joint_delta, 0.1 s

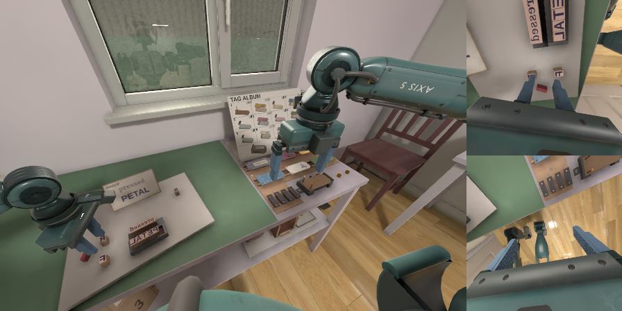R joints 120 60 -97 123 -67 98 -116, 346 -231 251, 0 0 -100, 0 -100 0, 110. L joints 93 67 -103 118 87 -81 -38, 389 286 75, 0 -1 -100, -100 -1 0, 35. Torso joints 292. Base. Camera 114 -20 495, 78 -19 -59, -23 -97 0

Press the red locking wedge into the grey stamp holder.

L492542498491491501411500
